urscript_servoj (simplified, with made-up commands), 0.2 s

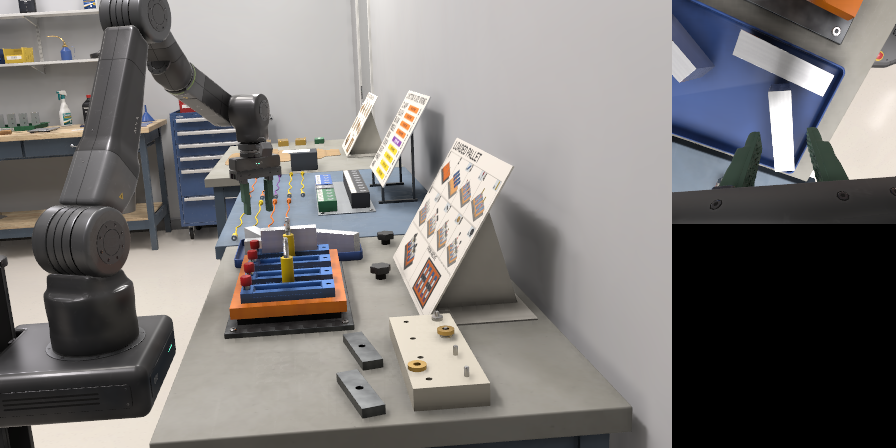R joints -67 38 78 0 65 130, 323 461 119, 0 -1 -100, -88 -47 1, 44. Torso joints 455. Base. Camera 449 -1183 454, 3 97 -23, 100 -4 -6
servoj([-1.1759, 0.6614, 1.3614, -0.0032, 1.1277, 2.2616])
rq_move(153)
set_torso([0.455])
set_base([0.000, 0.000, 0.0000])

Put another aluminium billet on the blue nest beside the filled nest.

servoj([-1.1923, 0.6965, 1.3488, 0.0044, 1.0966, 2.3146])
set_base([0.000, 0.000, 0.0003])
